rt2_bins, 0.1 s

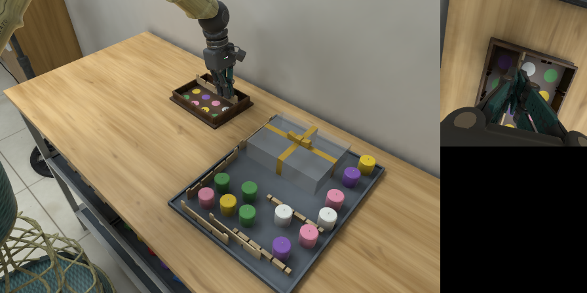R 827 -46 51, 3 -16 -99, -99 -15 -1, 2. Base. Camera 307 -778 675, 40 60 -69, 81 -58 -3

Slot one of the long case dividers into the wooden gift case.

0 128 128 126 128 128 128 255 128 128 128
